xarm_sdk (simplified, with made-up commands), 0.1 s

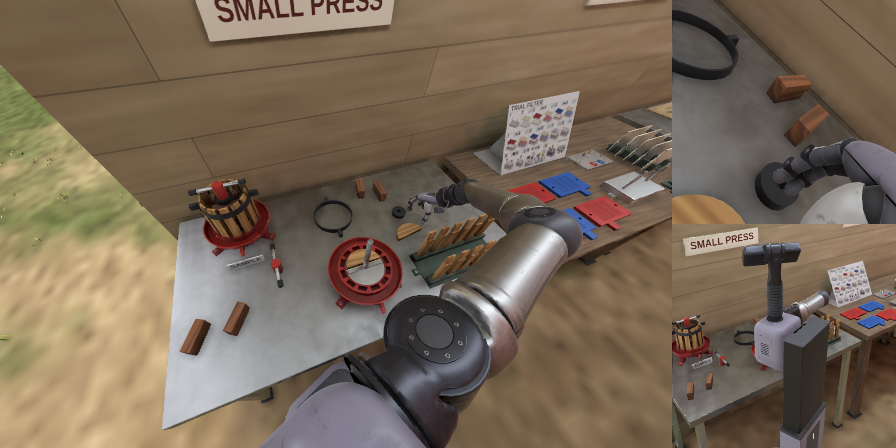R 322 -606 94, 2 22 -98, 97 -22 -3, 57, tips 13 5 105, 20 74 106, 5 74 105, -8 34 55. Base. Head -40 52. Camera 107 -52 710, 47 -39 -79, -64 -77 0
arm.set_servo_cartesian([321.9, -606.0, 93.8, -178.0, -12.5, 76.8])
arm.set_gripper_position(600)
arm.move_thumb(12.9, 4.5, 104.9)
arm.move_index(20.1, 73.8, 105.7)
arm.move_middle(5.3, 74.2, 105.2)
arm.move_ring(-8.5, 33.9, 55.4)
base.move(0.0, 0.0, 0.0)
head.move(-39.9, 52.1)

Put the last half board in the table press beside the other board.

arm.set_servo_cartesian([321.8, -606.0, 72.5, -178.0, -12.3, 76.7])
arm.set_gripper_position(602)
arm.move_thumb(12.9, 4.2, 104.9)
arm.move_index(20.1, 74.0, 105.7)
arm.move_middle(5.4, 74.6, 104.6)
arm.move_ring(-8.5, 33.9, 54.7)
base.move(-0.1, 0.2, 0.0)
